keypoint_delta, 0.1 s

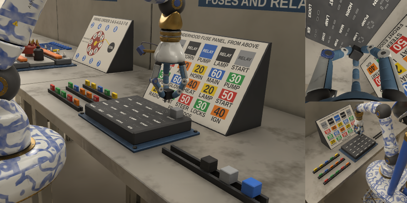R 53 265 956, 0 100 0, 81 -1 59, 27, tips 0 -20 145, 20 11 146, -19 10 146. Base. Camera 1258, 1 29 96, 100 -3 0

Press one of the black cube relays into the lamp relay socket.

R496516518512500511488500493t500510496i485493493m515493493
